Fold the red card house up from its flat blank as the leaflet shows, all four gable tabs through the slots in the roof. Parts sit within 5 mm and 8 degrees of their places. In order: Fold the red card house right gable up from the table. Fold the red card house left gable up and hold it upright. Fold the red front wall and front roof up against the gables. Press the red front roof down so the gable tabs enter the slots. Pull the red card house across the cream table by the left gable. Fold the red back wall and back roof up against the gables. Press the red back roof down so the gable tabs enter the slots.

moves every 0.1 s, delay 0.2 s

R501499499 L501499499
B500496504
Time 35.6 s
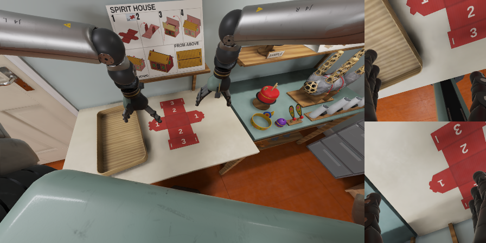C556 R538608351500600500401500517126t500425645i523574647m500574647r477574647e585513297 L456612332500600501599500483126t500576645i523426647m500426647r477426647e391516305

B502486515
B504473529
R504500498 B507460543
B509449554
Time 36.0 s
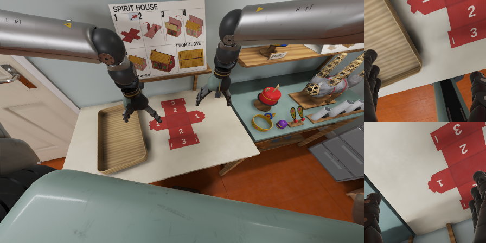C556 R539608351500600500401500517126t500425645i523574647m500574647r477574647e587513297 L457612332500600501599500483126t500576645i523426647m500426647r477426647e393516305

B510443560
B511439565
B511440565
B511443562
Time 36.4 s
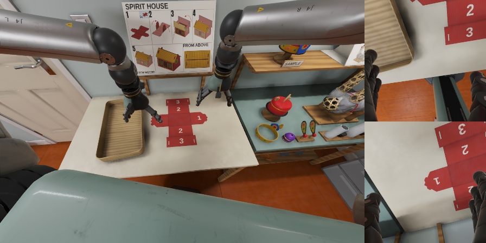C556 R538608351500600500401500517126t500425645i523574647m500574647r477574647e585513298 L456612332500600501599501483126t500576645i523426647m500426647r477426647e391516306

B509449555
B507458545
B505471532
B503484517
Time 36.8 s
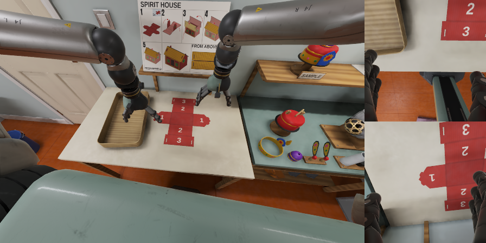C556 R537608351500600499401500517126t500425645i523574647m500574647r477574647e584513298 L456612332500600501599501483126t500576645i523426647m500426647r477426647e390517305

hold
hold
hold
hold
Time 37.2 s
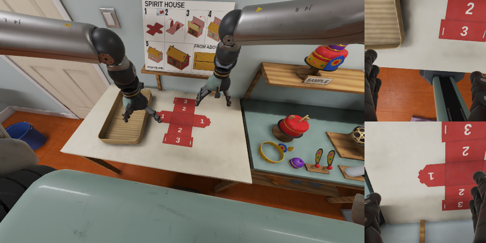C556 R538608351500600499401500517126t500425645i523574647m500574647r477574647e585513297 L456612332500600501599500483126t500576645i523426647m500426647r477426647e390517305

hold
hold
hold
hold
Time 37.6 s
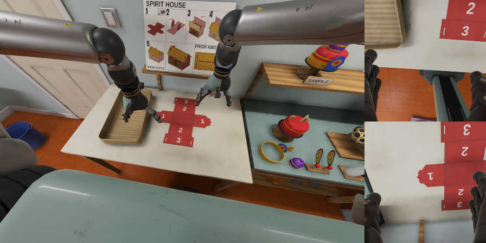C556 R538608351500600500401500517126t500425645i523574647m500574647r477574647e585513297 L456612332500600501599500483126t500576645i523426647m500426647r477426647e391516305

hold
R500500499t500503500i500497500m500497500r500497500 L501500500t500496500i500504500m500504500r500504500
R499502499t500507500i500493500m500493500r500493500 L501501501500500499500t500493500i500507500m500507500r500507500
R497505499t500510500i500490500m500490500r500490500 L501503504t500490500i500510500m500510500r500510500
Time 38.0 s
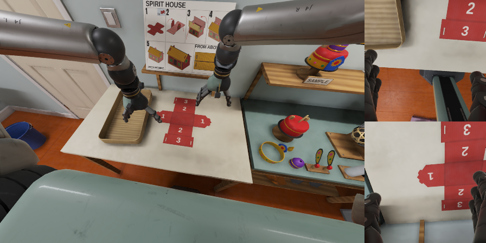C556 R538608351500600500401500517126t500425645i523573647m500573647r477573647e585513298 L456612332500600501599500483126t500575645i523427647m500427647r477427647e391517305

R495507499t500511500i500490500m500490500r500490500 L501505506500500498500t500489500i500510500m500510500r500510500
R493508500t500509499i500490499m500490499r500490499 L501507508500500497500t500490500i500510500m500510500r500510500
R492510500t500507500i500489500m500489500r500489500 L501508510500500497500t500492500i500511500m500511500r500511500
R490513499t500506500i500489500m500489500r500489500 L502510512499500497500t500494500i500511500m500511500r500511500
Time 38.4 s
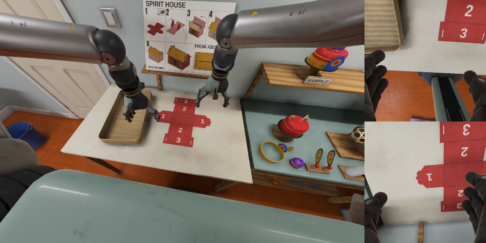C556 R535611351500600499401500517106t500437645i523560647m500560647r477560647e583515299 L456614335503600500598497483106t500563645i523439647m500439647r477439647e390519306

R489515500t500506500i500489500m500489500r500489500 L502512515499500496500t500494500i500511500m500511500r500511500
R488516501t500507500i500489500m500489500r500489500 L502513516500500495500t500494500i500511500m500511500r500511500
R488518500500500499500t500508500i500489500m500489500r500489500 L502514517500499495500t500493499i500511500m500511500r500511500
R486519499t500509499i500488500m500488500r500488500 L502515518500499495500t500492499i500511500m500511500r500511500
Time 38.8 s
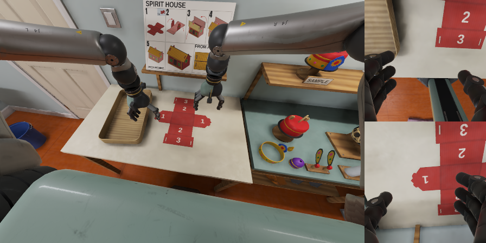C556 R531618352500600499401500517086t500444646i523547647m500547647r477547647e580519302 L457620341509600499598491483086t500556646i523452647m500452647r477452647e390523307

R485520500t500509499i500488500m500488500r500488500 L503516519500500495500t500491500i500512500m500512500r500512500e501519508
R485521501t500510500i500488500m500488500r500488500 L503517519500500495500t500490500i500512500m500512500r500512500e501520508
R485522501t500510500i500495500m500495500r500495500 L502518519499500495500t500490500i500510500m500510500r500510500
R484522500t500510500i500495500m500495500r500495500 L503518521499500495500t500490500i500505500m500505500r500505500
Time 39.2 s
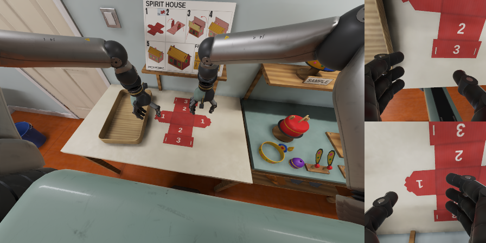C556 R524627352501600499401501517064t500453645i523534647m500534647r477534647e574525306 L458627350516599498597484483064t500548645i523466647m500466647r477466647e390530310

R485522500t500510500i500496500m500496500r500496500 L503518521500500496500t500490500i500504500m500504500r500504500
R484523500t500511500 L503519521500500496500t500489500
R485523501t500503499i500497499m500497499r500497499e479515505 L503519520500499495500t500497499i500503499m500503499r500503499
R485523500501500499500t500514497i500492498m500492498r500492498e478514504 L502519519500499496500t500487497i500508498m500508498r500508498
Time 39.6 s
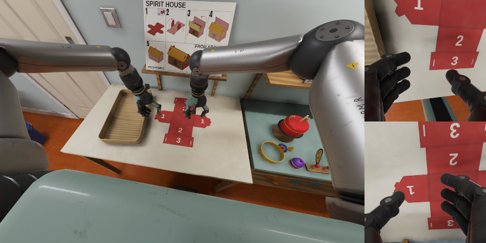C556 R517637353501600499401501517048t500463645i523529647m500529647r477529647e567533309 L459636359523597496596477483047t500537645i523472647m500472647r477472647e393536314

R484523499t500502500i500499500m500499500r500499500 L502520519500500497500t500498500i500500499m500500499r500500499
R485522500t500502500 L503519518500500497500t500498500i500499500m500499500r500499500
R487522501t500500501i500503501m500503501r500503501 L503520518500500497500t500500501i500496501m500496501r500496501
R488521501i500502500m500502500r500502500 L502519517
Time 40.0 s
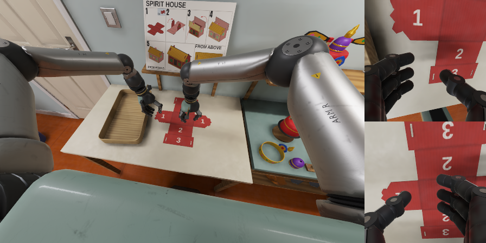C556 R510647354502600499401502517038t500470644i523526646m500526646r477526646e558539310 L461644368528596495594471484039t500531644i523474646m500474646r477474646e398541318

R488521500 L502518515501500499500
R488521499 L502519514t500499500
R489521500 L502521514
R489523500e485529498 L503523514
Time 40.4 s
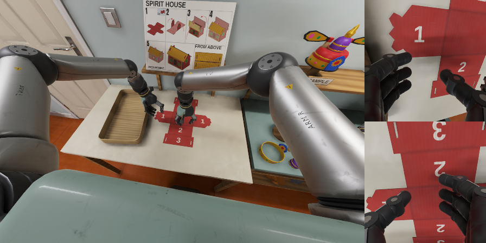C556 R505657354502600500401502517039t500470645i523527646m500527646r477527646e551547310 L462653375530595495594469484040t500530645i523472647m500472647r477472647e404547322

R489524500e486535497 L503523514
R492520499 L502520511
R494514499 L501514507
R497506499 L500506502
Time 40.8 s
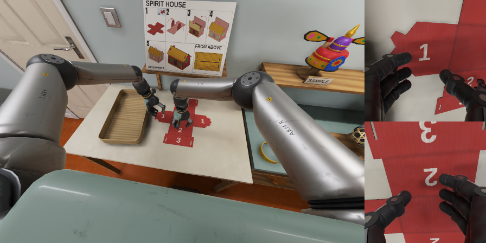C556 R500667355502600500401502517039t500471645i523528646m500528646r477528646e546558309 L463663381530595495594469484040t500530645i523472647m500472647r477472647e411554325

hold
R501499498 L501499499
L501499499
hold
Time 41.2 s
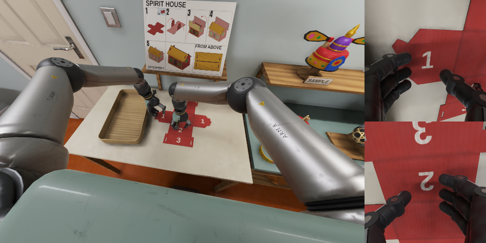C556 R499669355502600500401502517039t500471645i523528646m500528646r477528646e544560309 L463665383530595495594469484040t500530645i523472647m500472647r477472647e413555326

hold
R501499498 L501498498
R502498497 L501497497
hold
hold
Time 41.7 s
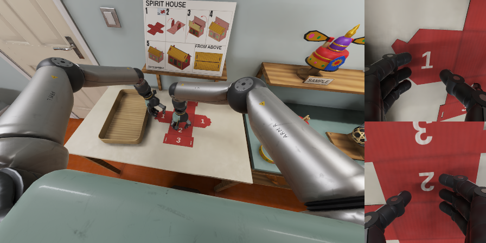C556 R499669355502600500401502517039t500471645i523528646m500528646r477528646e544560309 L463665382530595495594469484040t500530645i523472647m500472647r477472647e412555325

hold
R501501499
R503505498
R504509496500499500500
R505510496
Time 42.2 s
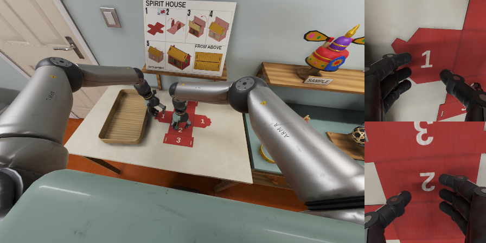C556 R500669355502600500401502517039t500471645i523528646m500528646r477528646e545560309 L463665382530595495594469484040t500530645i523472647m500472647r477472647e412555325

R505508496
R503505498
R503504498
R502503498
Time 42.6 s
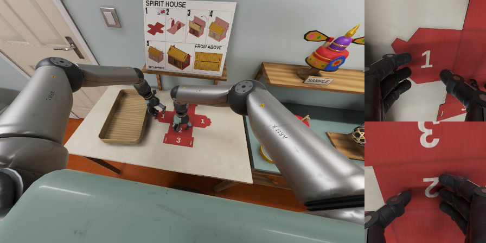C556 R501673354502600500401502516040t500471645i523528646m500528646r477528646e546562309 L463665382530595495594469484040t500530645i523472647m500472647r477472647e412555325

hold
Ri500500501m500501501r500501501
Ri500501501
hold
Ri500501501m500501501
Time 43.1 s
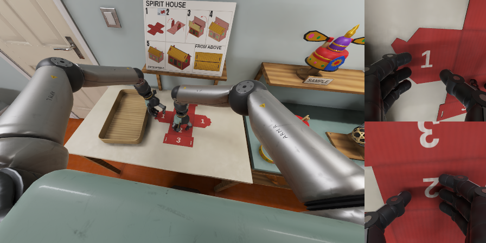C556 R501673354502600500401501516039t500471645i523528646m500528646r477527646e546562310 L463665382530595495594469484040t500530645i523472647m500472647r477472647e412555326

R505503497
R509502495
R514503492i500500501
R519503489
R521503488
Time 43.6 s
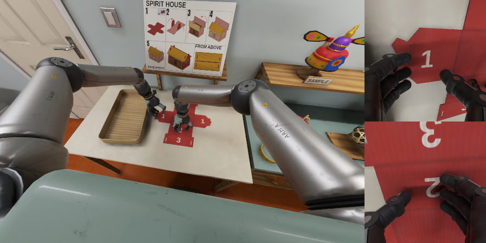C556 R503673353501600500401501516041t500471645i523529647m500529647r477529647e550562310 L463665382530595495594469484040t500530645i523472647m500472647r477472647e412555326

R519503490i500497500m500498500r500499500
R514502492i500495500
R508501495i500494500
R503496498i500494500
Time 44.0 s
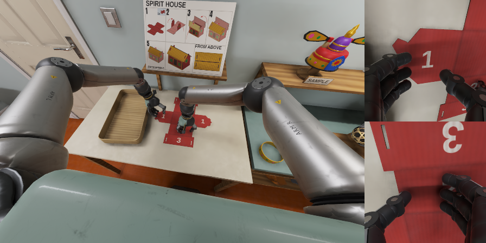C556 R509672350501600500401501516040t500471645i523531647m500528647r477528647e558560311 L463665382530595495594469484040t500530645i523472647m500472647r477472647e412555326

R502488498
R503484499500499500500i500499499
R508486501500500501500i500501499
R519491504500500504500i500502500
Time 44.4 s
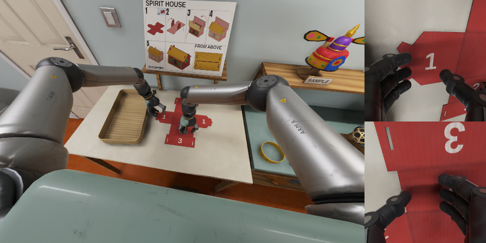C556 R511670349502600500401502516040t500471645i523526647m500528647r477528647e560558310 L463665382530595495594469484040t500530645i523472647m500472647r477472647e412555325

R533494508501500507500i500502500e538492497
R544495511502500508500
R549495512502500509500
R551496512501500510500
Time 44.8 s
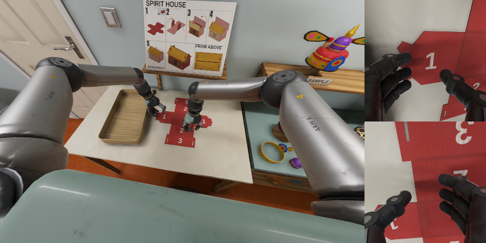C556 R521666352495600501401495516039t500471645i523527647m500528647r477528647e575554309 L463665382530595495594469484040t500530645i523472647m500472647r477472647e412555325

R551496513501500511500
R549497513502500511500
R548498512502500510500
R542498509501500508500e523501488
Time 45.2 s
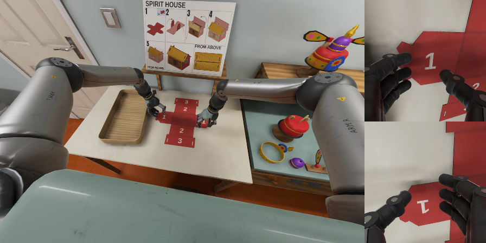C556 R542665357480598503403480515039t500471645i523528646m500528647r477528647e596555302 L462665382530595495594469484040t500530645i523472647m500472647r477472647e412555325

R530499507501500506500
R517498504
R507499501500500501500
hold
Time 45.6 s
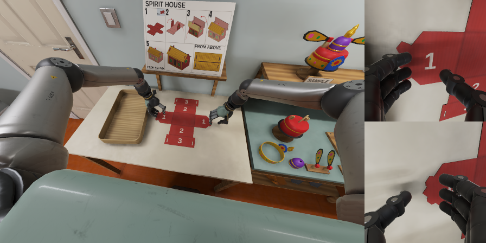C556 R557665361470595505406469515039t500471645i523528646m500528647r477528647e604555298 L462665382530595495594469484040t500530645i523472647m500472647r477472647e411555325

hold
hold
hold
hold
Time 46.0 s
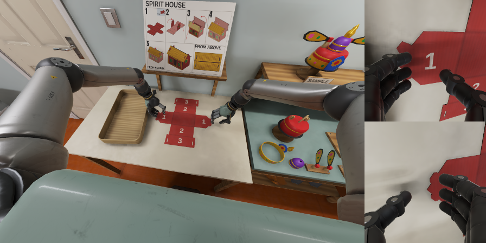C556 R558664362469595505406469515039t500471645i523528646m500528647r477528647e604555298 L462665382530595495594469484040t500530645i523472647m500472647r477472647e412555325

R499499499
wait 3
R494499502 L497499503500499502500
R488499505 L493499506500499505500
R484500507 L491498508501500506500
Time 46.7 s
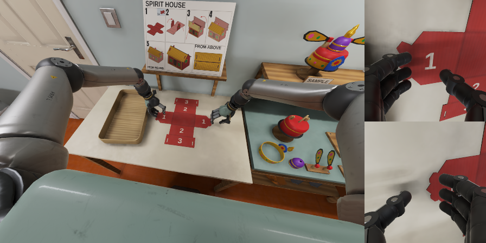C556 R558664362469595505406469515039t500471645i523528646m500528647r477528647e603555298 L462665382530595495594470484040t500530645i523472647m500472647r477472647e412555326

R486500506 L492498507501500505500
R492499503 L496498504501500503500
hold
hold
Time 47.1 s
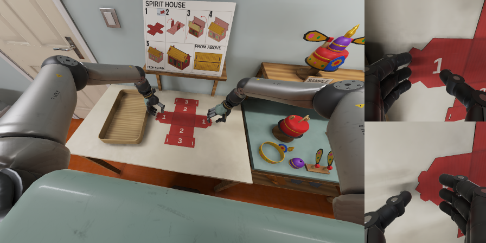C556 R551665365469595504406469515039t500471645i523528646m500528647r477528647e599556301 L459665386523597496596477484040t500530645i523472647m500472647r477472647e416554327

hold
R500499499 L500499499
hold
R500501501500503500500 L500501499
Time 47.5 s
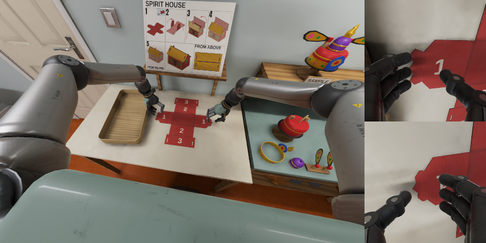C556 R551665365469595505406469515039t500471645i523528646m500528647r477528647e598556301 L459665386523597497596477484040t500530645i523472647m500472647r477472647e416554327

R500505504500507500500 L500504499
R501509507500512500500 L500506499
R501512509500515500500 L500508499
R501512509501515500500 L500509498
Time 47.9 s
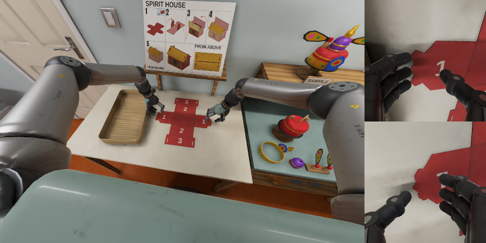C556 R551667367470595507408469524039t500471645i523528646m500528647r477528647e598559301 L459666386523597497596477484040t500530645i523472647m500472647r477472647e417556327

R500510508501514500500 L500508498
R500507506500510500500 L500505499
R500504502 L500502499
L500501499
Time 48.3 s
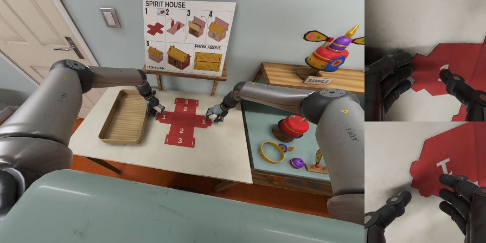C556 R552671371472595513414469542039t500471645i523528646m500528647r477528647e597564301 L459670386523597497596477484040t500530645i523472647m500472647r477472647e418558327

R500501499 L500501499
Rt500498501
R500500499501500501500
hold
hold
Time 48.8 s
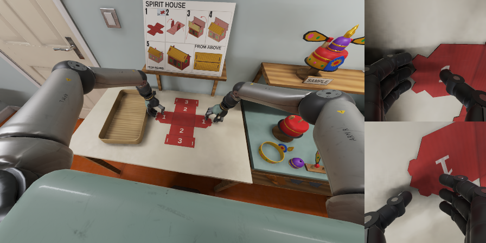C556 R552671372473595513415470542039t500471644i523528646m500528647r477528647e596564301 L459671387522597497596477484040t500530645i523473646m500473646r477472646e418558328

hold
R498501499500500500500t500498501 L501500498500500498500
R495500500 L503499497499500496500
R493500501 L504499496499500495500
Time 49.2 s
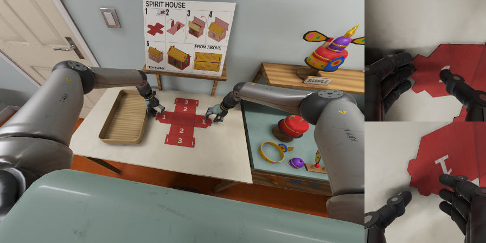C556 R552671372473595514415469543039t500471645i523528646m500528647r477528647e596564301 L459670386523597497596477484040t500530645i523473646m500473646r477473646e418559327

R493501501 L505499497499500496500
R492501500 L506500497499500497500
R491501499 L508500498500500498500
R492501499 L507500498500500498500
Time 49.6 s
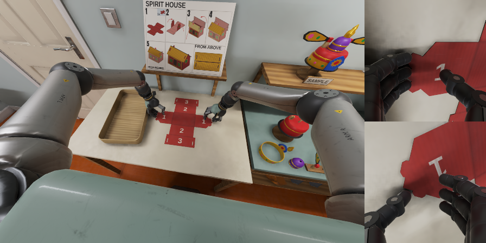C556 R549671373473595514415469543040t500470645i523528646m500528647r477528647e594564302 L461670386529596495594471485040t500530645i523473646m500473646r477472646e416559327

R494501498t500499500 L507500498i500499500m500499500
R495501498 L506500498
R496499498t500502499 L506498498i500501500
R497494497500499503500t500504499 L505493498500500497500m500502500r500504500
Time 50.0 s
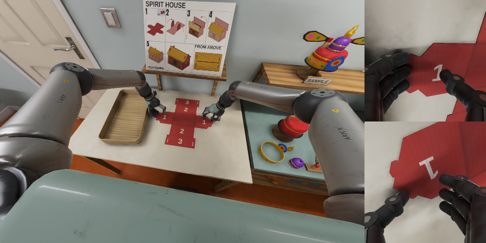C556 R547671373473595514415470543043t500467646i523528646m500528647r477528647e593564303 L462670386529595496594470485042t500530645i523470647m500470647r477469647e416559327

R497486497501500504500t500505499 L504486498500500496500i500503500r500505500
R497479498503500505500t500507499 L504479498499500494500i500504500m500504500r500506499
R495475498504499507500t500509499 L505475498499500492500i500505500r500507499
R493473499504499509500t500510499 L507474498499500491500m500505499r500508499
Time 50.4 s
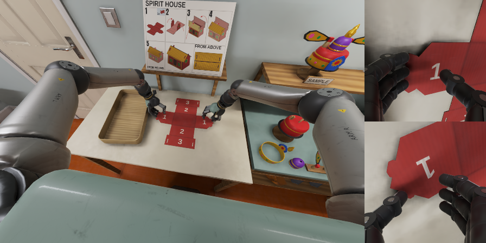C556 R547666372470594516416466542045t500465645i523528646m500528647r477528647e597562300 L462665385534594495593466486043t500530645i523469647m500469647r477468647e413557326

R491472499504500510500t500511498 L509473498499500489500i500506500r500508499
R487473500505500511500t500512498 L513473497498501488500i500506499m500505499r500509499
R484475500505499511500t500512498e513497492 L516475497498501489500
R480478500505499511500t500512498 L519478497498501489500i500506499m500501500r500509498
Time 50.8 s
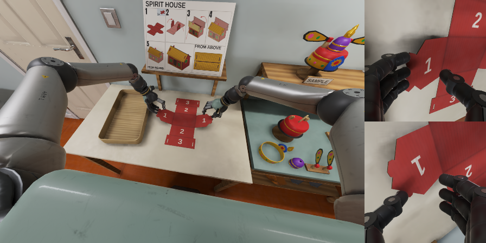C556 R544655373459589521421454540044t500467645i523528646m500528647r477528647e606560296 L465654385546589493588454487039t500530645i523471647m500473646r477469647e407554324

R482480501504498510500t500501500 L517479497499500489500i500500499m500498500r500503499
R480481500504494510500t500496501 L519481496499500490500i500498500r500497500
R478483500504490509500t500494501 L521484496499500490500i500497500r500495501
R478488500504488509500 L523487496498500490500
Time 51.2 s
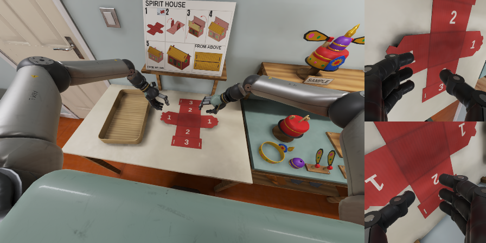C556 R535646373445580524427440533035t500475644i523528646m500528647r477528647e609559294 L473645383559581491580441487039t500530645i523475646m500473646r477477646e404553322

R478491501503488509500 L522491496498499491500
R479495501503489509500 L521494496499500491500
R480497501502490509500 L519496496499500491500
R484498500502492508500 L514499496499500490500
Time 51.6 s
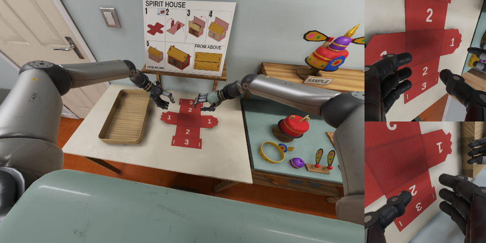C556 R525642374432571518431430518039t500471645i523528646m500528647r477528647e605562296 L483641382569571489571430489039t500530645i523473646m500473646r477473647e403557322

R490498500501495507500 L508501497498500488500
R493499500501497506500 L503502498498499488500
R496499500501498505500 L501502499499499490500
R499499499 L500501499500500494500
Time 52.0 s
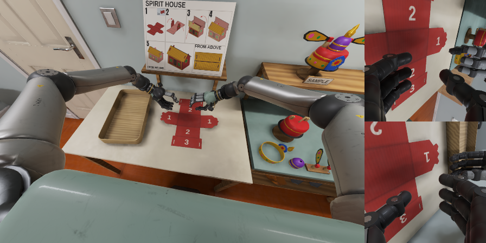C556 R520642375424563512438423510039t500471645i523528646m500528647r477528647e602565298 L487641381580559487558419491039t500530645i523473646m500473646r477473647e402563320

R500499498500499501500
hold
hold
R508499497500500498500 L498499498500500503500
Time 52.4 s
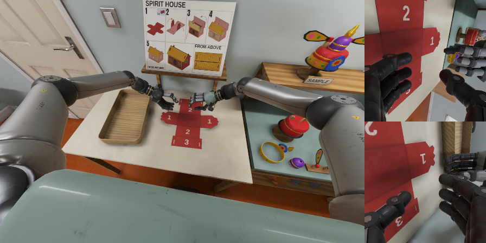C556 R519642375422561511439421509039t500471645i523528646m500528647r477528647e602566298 L487642381583555487554416491039t500530645i523473646m500473646r477473647e402566320

R517500494500500496500 L495499498501500506500
R530500490499500493500 L492498499502499509500
R540501486499499490500e514480494 L489499498502499513500
R546501486499499488500 L486499499502499515500
